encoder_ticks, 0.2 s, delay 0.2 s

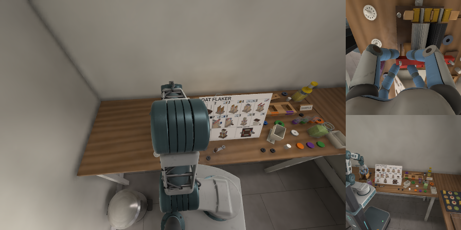R joints -95 81 10 121 1 47 44, 364 242 144, 3 -1 -100, 86 -50 3, 34, tips 0 -26 155, 23 0 155, 0 27 157, -27 0 156. Torso joints 586. Base. Head 10 55. Camera 10 176 767, 56 10 -82, 17 -98 0
968,2966,2166,3429,2059,2580,2545,34,0,-26,155,23,0,155,0,27,157,-27,0,156,586,0,0,2048,2162,2674

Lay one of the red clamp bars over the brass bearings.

969,2965,2169,3427,2060,2579,2546,48,0,-33,157,42,0,158,0,33,157,-33,0,158,586,0,0,2048,2162,2674
